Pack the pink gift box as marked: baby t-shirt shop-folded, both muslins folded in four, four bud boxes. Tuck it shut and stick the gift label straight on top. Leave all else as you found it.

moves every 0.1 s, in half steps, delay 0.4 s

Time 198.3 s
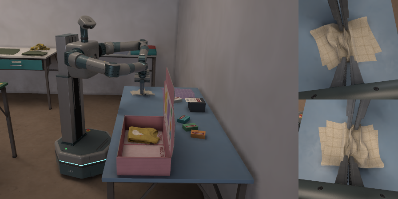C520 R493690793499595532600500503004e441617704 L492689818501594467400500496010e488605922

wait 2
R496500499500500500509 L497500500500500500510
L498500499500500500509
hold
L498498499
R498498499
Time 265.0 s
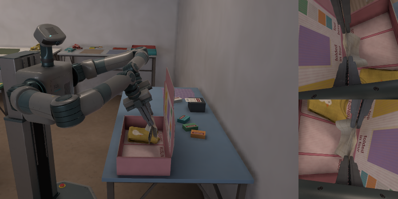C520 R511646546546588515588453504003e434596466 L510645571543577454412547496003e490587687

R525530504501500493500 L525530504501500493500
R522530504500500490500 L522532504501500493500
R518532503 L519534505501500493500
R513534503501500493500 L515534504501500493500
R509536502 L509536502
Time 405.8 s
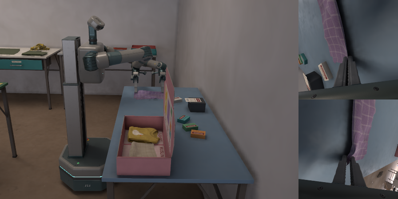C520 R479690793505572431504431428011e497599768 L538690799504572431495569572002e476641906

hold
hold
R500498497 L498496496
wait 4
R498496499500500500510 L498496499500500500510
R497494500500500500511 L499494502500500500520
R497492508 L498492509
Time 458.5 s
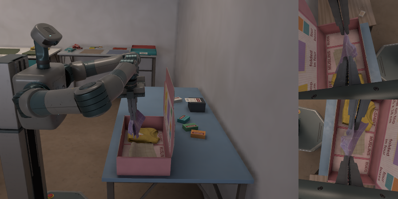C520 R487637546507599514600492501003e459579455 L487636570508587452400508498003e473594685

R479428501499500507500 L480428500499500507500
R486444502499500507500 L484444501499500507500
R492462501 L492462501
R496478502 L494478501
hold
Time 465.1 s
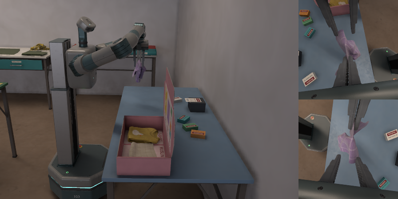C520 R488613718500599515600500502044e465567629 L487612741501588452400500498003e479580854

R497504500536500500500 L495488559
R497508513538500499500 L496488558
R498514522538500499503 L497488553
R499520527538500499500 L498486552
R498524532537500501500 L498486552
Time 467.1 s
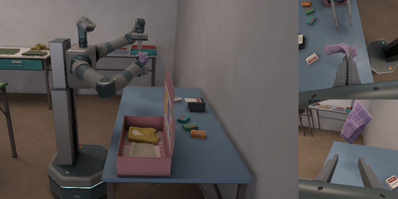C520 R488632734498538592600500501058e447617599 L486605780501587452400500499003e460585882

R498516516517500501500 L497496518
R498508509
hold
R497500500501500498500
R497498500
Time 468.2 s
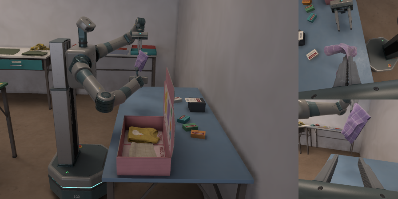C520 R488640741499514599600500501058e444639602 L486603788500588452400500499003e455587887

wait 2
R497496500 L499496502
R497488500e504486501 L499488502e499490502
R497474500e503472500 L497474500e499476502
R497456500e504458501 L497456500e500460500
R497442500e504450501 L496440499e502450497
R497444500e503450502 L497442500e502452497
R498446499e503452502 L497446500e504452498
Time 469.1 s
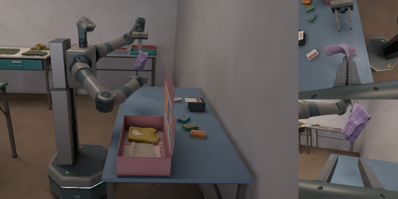C520 R488639741499514599600500501058e444638602 L487603788500588452400500499003e455587887

R498450499e502452501 L498450499e503454500
R499448502e503452502 L498448499e503452500
R497448500e503452502 L497448500e503452500
R497448500e503452502 L497448500e503452500
R497450500e502452501 L497450500e502454501
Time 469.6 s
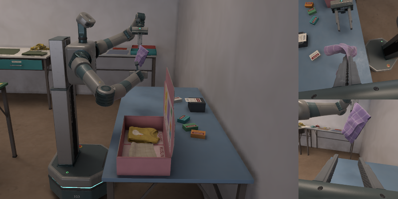C520 R488629741499514599600500501058e445628602 L486593788501588452400500499003e455577887

R497450500e500452503 L497450500e502452501
R497446500e500450503 L497448500e502450501
R497450500e500450503 L497450500e500450503
R497460500e500458503 L497460500e500458503
L497476500
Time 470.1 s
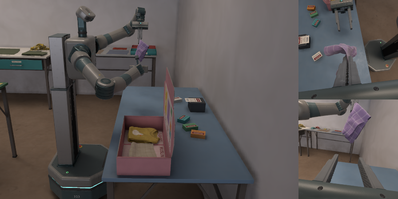C520 R488619741499514599600500501058e445618602 L486582788500588452400500499003e455567887

hold
hold
hold
hold
R497496500
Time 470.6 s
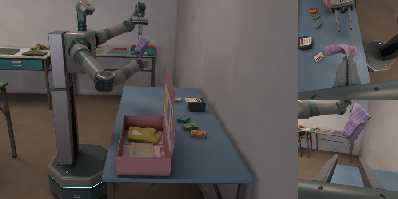C520 R488610741499514599600500501058e444608602 L486574788500588452400500499003e455557887

hold
hold
R500496503502498501500 L499498502500502500500
R502496507503494500500 L502498501500506500500
R506494515504490501500 L505500504500512500500
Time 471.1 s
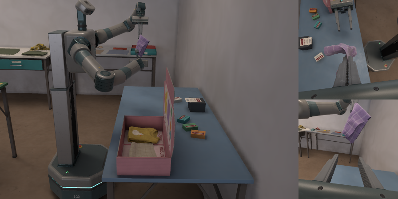C520 R488610741499514599600500501058e444608602 L486573788500588452400500499003e455557887

R510492520507484501497 L508500506501520498500
R513488525510480503500 L510502510501526498500
R515488529513476503496 L511502511501530498500
R515486532513474503500 L511502511503532500500
R515486537514474501500 L511502511503534500500
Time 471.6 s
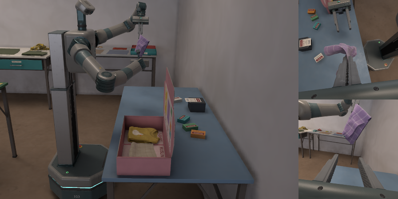C520 R489609742495512599600500505058e446610603 L487574789498588452400500503003e456557887

R513486535513474503500 L513500510503534500500
R512488537513474503495 L513500510503534500500
R512486537513474503500 L511500509503534500500
R510486536513474503500 L511500509504534498500
R510486536510474503500 L509498507502534497500e522496474
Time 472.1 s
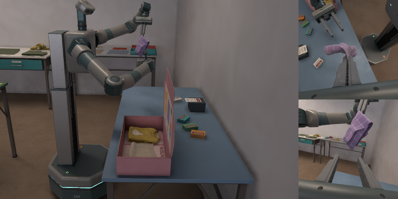C520 R492607748478503597598501522053e455618614 L490574791489588454403500525003e460559884

R510488536509472505496 L511498509502534497500e518488476
R509488537509472505500 L509498507502534497500e510476480
R506488538509474505500 L509498507502532497500e513474477
R506488538509474505500 L509498507501532498500e509468479
R507488536509474505496 L509498507501532498500e510468477
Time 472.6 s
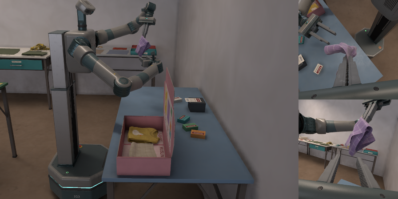C520 R495605756460494591592500540044e466624630 L493575793479589460412500547003e465560879

R507490536508476506500 L508498506502532497500e507464478
R505490532508478506500 L506498505502528497500e503462480
R502492524505484504500 L505498504501522498500e503470482
R499492514504490501500 L502496501501514498500
R498494506503494500500
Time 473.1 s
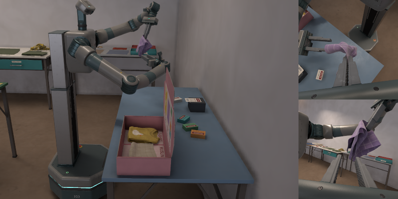C520 R497603764443487581582500558040e475626647 L496575795471590467426501567003e467554875

hold
hold
hold
hold
hold
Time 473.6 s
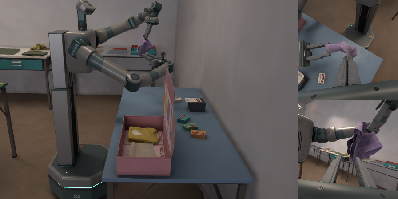C520 R498602768436483575576500565040e480625659 L497574796468591472434501576003e467549872

L498498496
R497498498
hold
L498498496
R497500498
L497498498
hold
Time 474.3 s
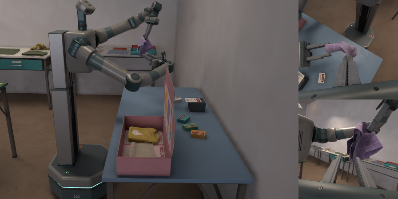C520 R498602768436483574576500565040e480625660 L497574795468591472434501576003e467549872

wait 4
R496496499
R493494499500500500497
R487490500
R482486501
R478482503
R473480502
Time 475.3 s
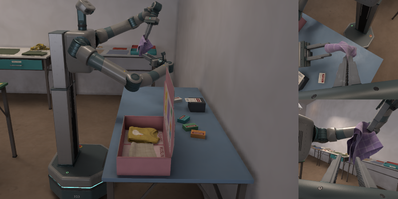C520 R498602768436483574576500565040e480625659 L497574795468591472434501576003e467549872

R472480504
R472480504500500500496
R469482504
R469482504
R468484505
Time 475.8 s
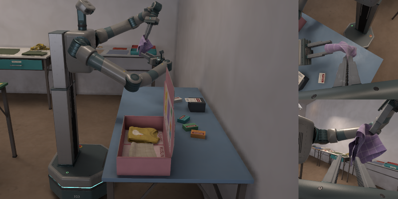C520 R494599769436483574576500565037e480625658 L497574795468591472434501576003e467549872

R468486505e499498492
R470488510 Le501494496
R472490514
R475490519
R477492523
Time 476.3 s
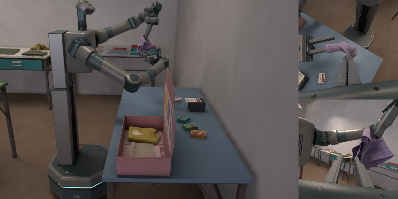C520 R489596770436483575576500565033e479626656 L497574795468591472434501576003e467549872

R482494527
R487494530
R491494531
R491494531
R488494529
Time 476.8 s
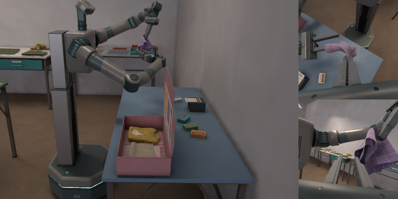C520 R484594773436483574576500565033e479625656 L497574795468591472434501576003e466548872

R485494526
R482494524
R482496519
R485496513
R488498509
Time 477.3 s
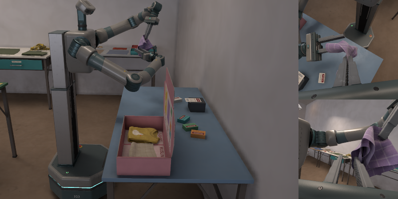C520 R482593780435483574576500566033e480626660 L497574795468591472434501576003e466548872

hold
hold
hold
hold
hold
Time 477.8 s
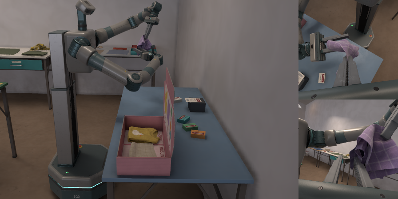C520 R479593784436483574576500565033e481626663 L497574795468591472434501576003e466548872

R497498498500500500497
R496498499
R494498501
R490498503
R488498506
R487500507
R486500512500500500497
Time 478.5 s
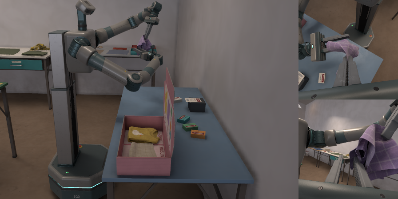C520 R479593784436483574576500565030e481626663 L497574795468591472434501576003e466548872

R486502512
R486504512
R487506510
R490506510
R492506507
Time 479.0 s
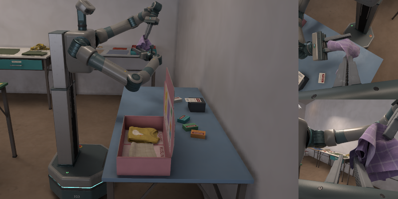C520 R477593785436483574576500565029e481627663 L497574795468591472434501576003e466548872

R494504505
hold
hold
hold
R495498496
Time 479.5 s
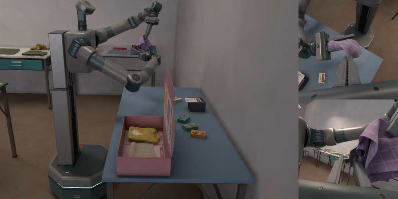C520 R475594788436483574576500566027e480628665 L497574795468591472434501576003e466548872

R495496494
R493494492
R493492489
R491490488
R493488487
R493486487
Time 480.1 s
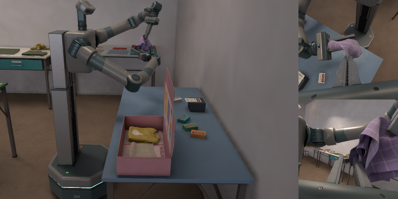C520 R475595788436483574576500565027e480628665 L497574795468591472434501576003e466548872

R494484488e501490488
R493484489e503488490
R495486491
R495490494
R496492495
